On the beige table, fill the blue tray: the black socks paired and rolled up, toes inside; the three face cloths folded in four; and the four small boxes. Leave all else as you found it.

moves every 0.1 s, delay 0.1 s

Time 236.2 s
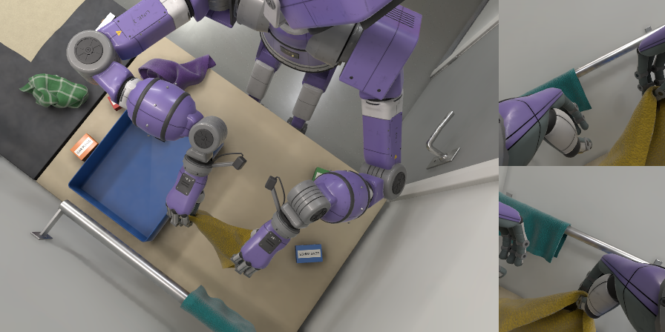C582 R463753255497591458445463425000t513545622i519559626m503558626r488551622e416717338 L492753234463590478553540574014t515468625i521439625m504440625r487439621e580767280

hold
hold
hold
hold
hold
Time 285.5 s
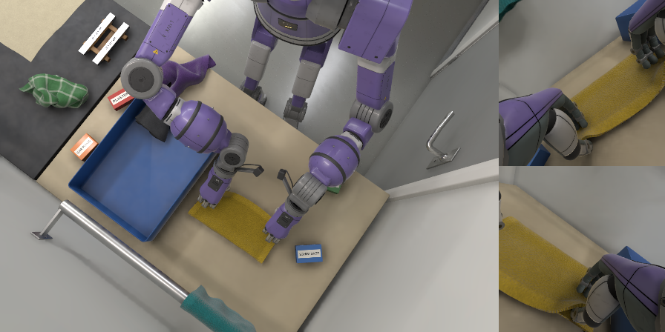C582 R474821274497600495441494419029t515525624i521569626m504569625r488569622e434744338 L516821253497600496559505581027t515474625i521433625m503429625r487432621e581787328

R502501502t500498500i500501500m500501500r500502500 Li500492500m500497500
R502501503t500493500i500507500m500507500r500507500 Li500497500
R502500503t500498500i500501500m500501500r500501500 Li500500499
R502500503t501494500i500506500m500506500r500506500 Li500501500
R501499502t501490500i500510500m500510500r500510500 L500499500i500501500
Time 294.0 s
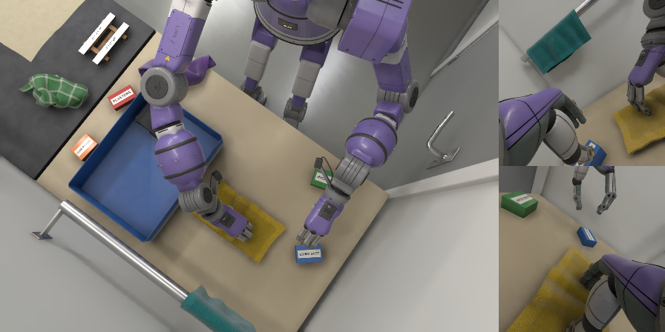C582 R488822255502600499581498441072t515503624i521590625m504589625r487589622e446752335 L536797248480591465546541579040t515481624i521426625m504425625r487425621e599786340

Rt501509501i500496500m500498500r500496500
Rt501522501i499489501m500495500r500496500
Rt502533497i499483499m500491499r500497500
Rt502534495i500481499m500489499r500496500
Rt502528493i500481497m500487499r500492500
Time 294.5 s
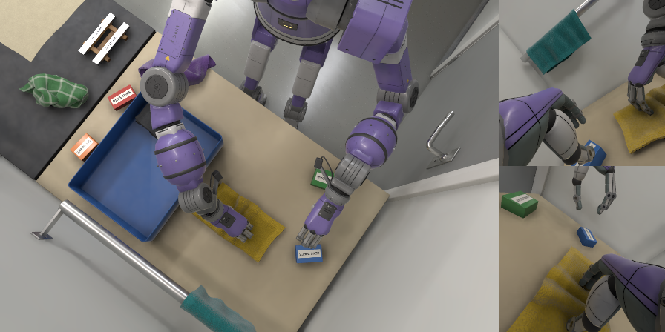C582 R488822255502600499581498441051t515517624i520581626m504585625r488585621e446752335 L536797248480591465546541579040t515481624i521426625m504425625r487425621e599786340

R499502501499500500500t501512497m500488500r500488500
R499502501t500501500i500492499m500491500r500487500
Rt499496502i500495499r500489500 L500500500
Rt499495502i500496500m500497500r500493500
Rt499495502i500498500r500495500
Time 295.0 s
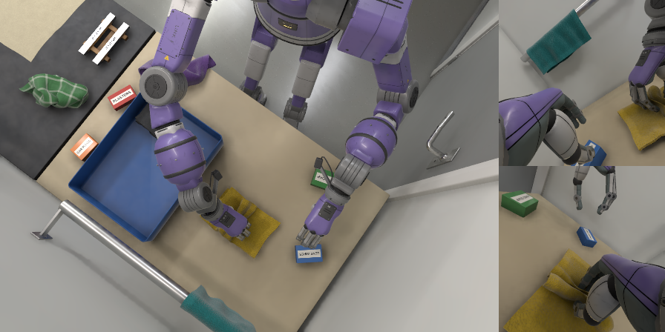C582 R487822255502600498581497441019t516535621i521569625m504570624r488570622e445753335 L536797248480591465546541579040t515481624i521426625m504425625r487425621e600786340

Rt499495502m500499501
Rt500495501i500499500r500497500
Rt500496501
Rm500499500
Rt500497501
hold
Rt500494501i500503500m500503500r500503500
Rm500502501r500505500
R499503501501500500500t500489501i500509501m500508501r500512500
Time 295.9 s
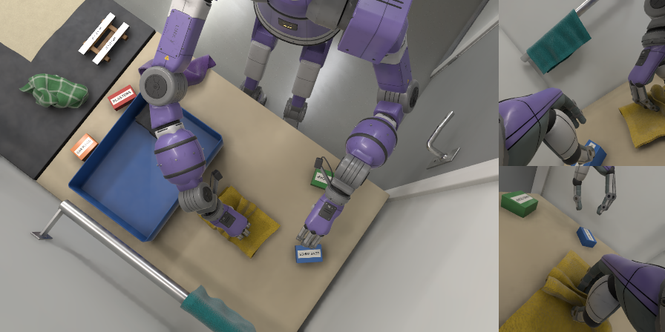C582 R488822255502600498581497441025t515528624i521568625m504569625r487565622e445752335 L536797248480591465546541579040t515481624i521426625m504425625r487425621e600786340

Rt500494501i500503501m500503501r500506500
Rt500488500i500508500m500509500r500509500
Rt500493500i500503500m500503500r500501500
Rt500487500i500509500m500509500r500506500
Rt500492500i500505500m500505500r500502500
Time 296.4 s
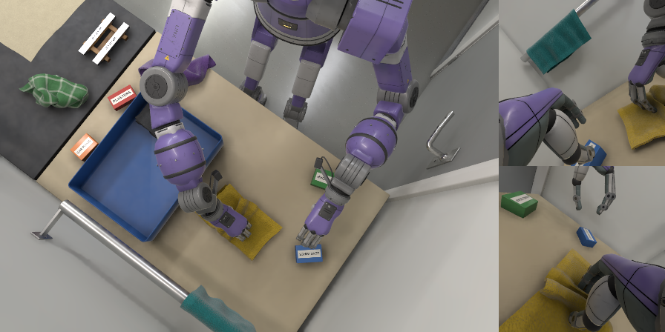C582 R487822255502600498580497441043t515518624i521576625m504576625r487576622e445752335 L536797248480591465546541579040t515481624i521426625m504425625r487425621e600786340

Rt500487500i501511500m500511500r500507500
Rt500483499i501515499m500515499r500511500
Rt500481499i501518499m500518499r500512500
Rt500485499i500514499m501514499
Rt500491499i500508499
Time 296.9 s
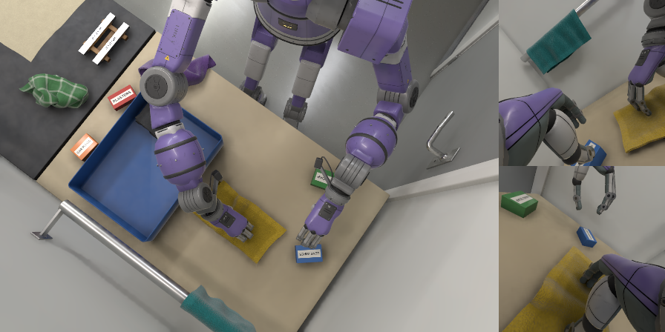C582 R487822255502600498580497441078t515500624i522593625m504593624r487588622e445752335 L536797248480591465546541579040t515481624i521426625m504425625r487425621e600786340

Rt500507502i499495501m500498501r500497499
Rt501521501i499485501m500491501
Rt501534500i499479501m500487501
Rt502537497i500479500m500487500
Rt502526497r500499500
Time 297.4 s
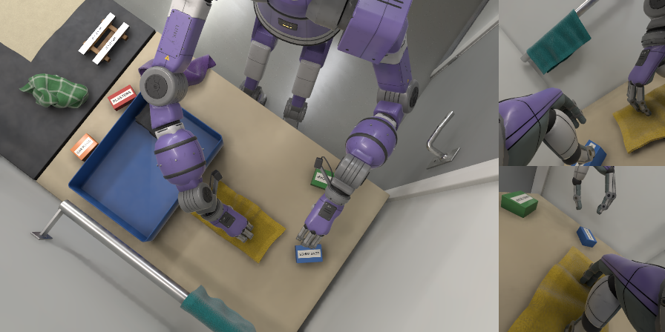C582 R487822255502600498580497441065t515509625i521587626m504591625r487588621e445752335 L536797248480591465546541579040t515481624i521426625m504425625r487425621e600786340

Rt501505499i500497500m500499500r500501501
Rt499481502i500510500m500507500r500504501
Rt499469502i500516500m500510501r500507500
Rt499470501i500516500m500510501
Rt499475499i500512499m499507500
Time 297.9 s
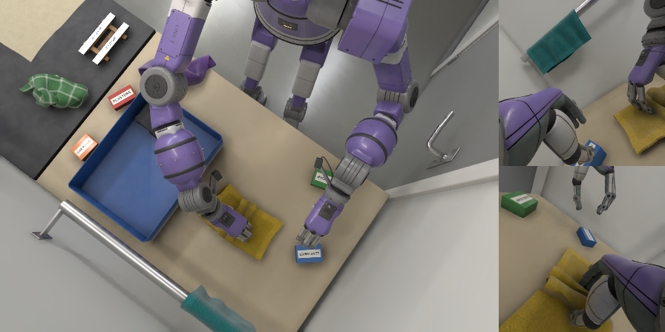C582 R487822255503600498580497441055t515518624i521585626m504589625r487591622e445752335 L536797248480591465546541579040t515481624i521426625m504425625r487425621e600786340

Rt500483498i500508499m499505500
Rt500489498
Rt501491498i500506499m500504500r500503500
Rt501495499
Rt501495499i501506499m500506499r500505500
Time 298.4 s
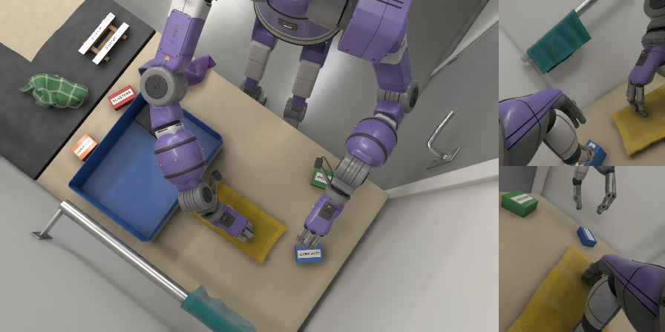C582 R487822255502600498581497441091t515491623i521598625m504597625r487595621e445752335 L536797248480591465546541579040t515481624i521426625m504425625r487425621e600786340

Rm500506500
Rt500498500i500502500
Rt500500501i500500501
Ri500498501m501503500
Rt500501501i500497501
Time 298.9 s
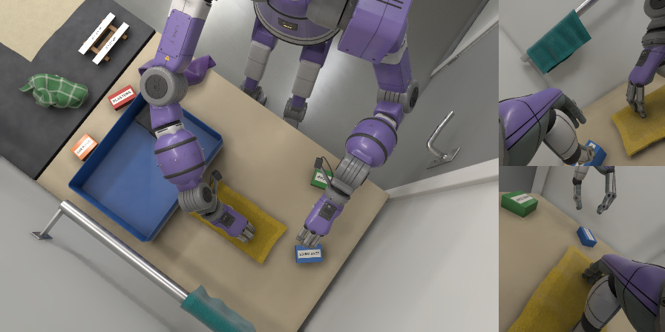C582 R487822255502600498580497441096t515490623i521604624m504600625r487600621e445752335 L536797248480591465546541579040t515481624i521426625m504425625r487425621e600786340

Rt500506501i500496501m501500500r500496500
Rt500513502i500493501m500497500
R500501501t500519503i499490502m500495500
R500497501t500521503i499489502m500494500
R500493500t501520502i499490502m500495501r500499500
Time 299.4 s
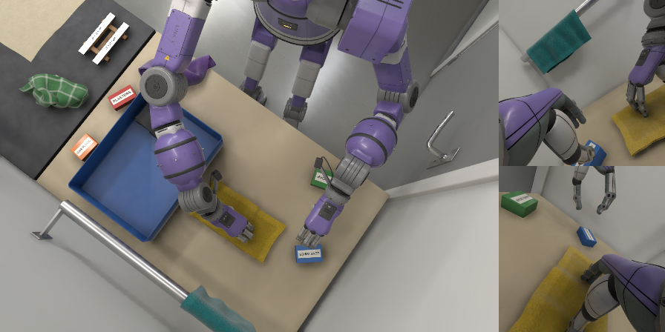C582 R487822255502600498580497441085t515498625i521597626m504598625r487596621e445752335 L536797248480591465546541579040t515481624i521426625m504425625r487425621e600786340

R501493499500500500500t501523498i500488501m500494500
R502495497t501520497i500489500m500494500r500498500
R502498498i500491499m500494499r500497500
R501500499t499487499i501499498m500491500r500487500
R500504500
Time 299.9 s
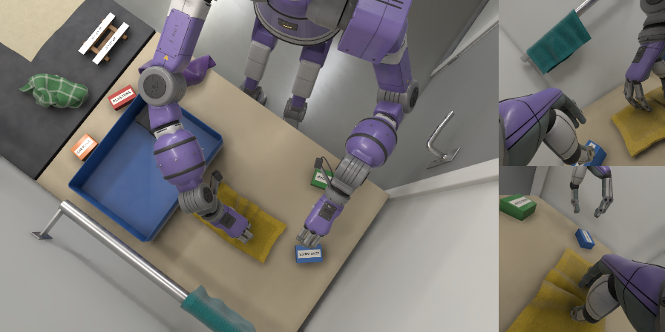C582 R488819255502600499581498441042t516528625i520581628m504590625r487595621e445751335 L536797248480591465546541579040t515481624i521426625m504425625r487425621e600786340

R500505500
R500503500i500501499
Rt500498499
R500500500
Rt500501500i500497500m500497500r500497500
Rt500505500m500498500r500493500
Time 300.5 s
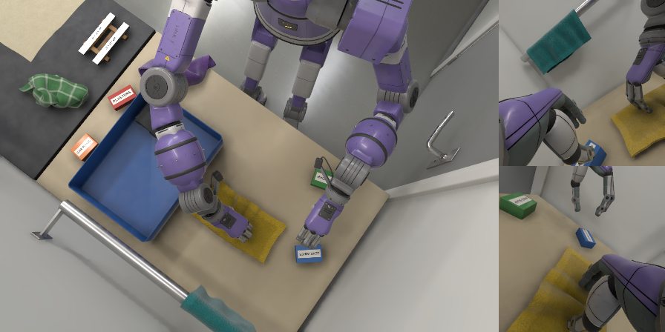C582 R488820254502600499581498441054t515513624i521581625m504582625r487582621e446752334 L536797248480591465546541579040t515481624i521426625m504425625r487425621e600786340

Rt501516498i500491499m500495499
Rt502525495i499486498m500493498r500495500
Rt502525494i499485498m500491498r500496500
Rt501514497m500492500r500494500
Rt500502500i500496500r500493500
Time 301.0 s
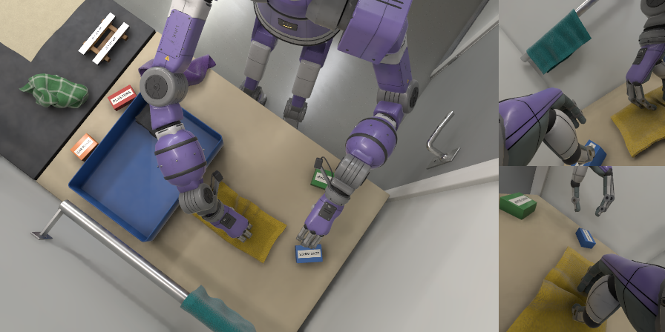C582 R488820254502600499581498441026t516531622i521569624m505575624r487575621e446752334 L536797248480591465546541579040t515481624i521426625m504425625r487425621e600786340

Rt499495503i501500501m500497501r500493500
Rt499493503m500498500r500494500
Rt499494503i500501501r500495500
Rt499495501m500498500r500496500
Rt500497501r500497500
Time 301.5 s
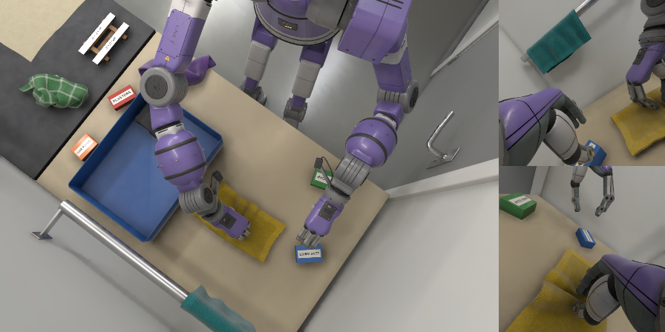C582 R488820254502600499581498441018t516534623i521564624m505568624r487565621e446752334 L536797248480591465546541579040t515481624i521426625m504425625r487425621e600786340

Rt500498501
Rt500498501
Rr500499500
Rr500498500
hold
Rt500498500i500501501m499501501r500501500
Rt500494500i501506501m499505501r500507500
Rt500489500i501510500m500509500r500510500
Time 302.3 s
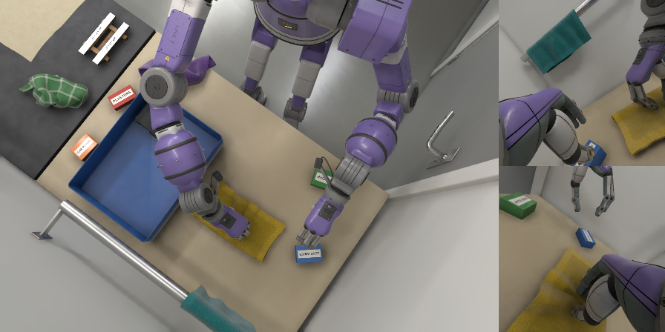C582 R488820254502600499581498441022t515529624i521565625m504567625r487561622e446752334 L536797248480591465546541579040t515481624i521426625m504425625r487425621e600786340

Rt500489500i500510500m500509500r500514500
hold
hold
hold
Rr500501500
